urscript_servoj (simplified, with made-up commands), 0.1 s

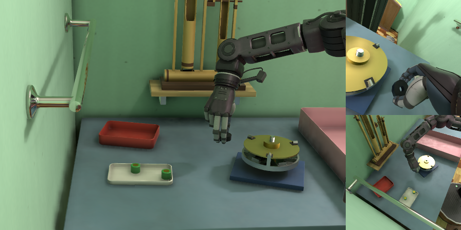R joints 100 41 -122 68 142 -72 -99, 519 -208 882, 2 -7 -100, -32 94 -7, 35, tips 13 15 104, 21 62 106, 6 64 105, -9 36 47, -18 35 43. Torso joints 612. Base. Camera -118 772 1373, 59 -72 -36, -76 -64 4
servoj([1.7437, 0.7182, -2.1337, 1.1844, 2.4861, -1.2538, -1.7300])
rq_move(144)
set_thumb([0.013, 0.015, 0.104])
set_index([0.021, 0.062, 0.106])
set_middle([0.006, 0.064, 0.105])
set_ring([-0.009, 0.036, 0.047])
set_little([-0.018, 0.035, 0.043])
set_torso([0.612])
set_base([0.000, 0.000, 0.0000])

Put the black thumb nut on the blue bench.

servoj([1.5903, 0.6884, -2.0332, 1.0859, 2.4417, -1.1603, -1.6662])
rq_move(191)
set_thumb([0.015, 0.033, 0.100])
set_index([0.019, 0.054, 0.103])
set_middle([0.005, 0.054, 0.102])
set_little([-0.018, 0.035, 0.042])
set_base([0.000, 0.000, 0.0001])
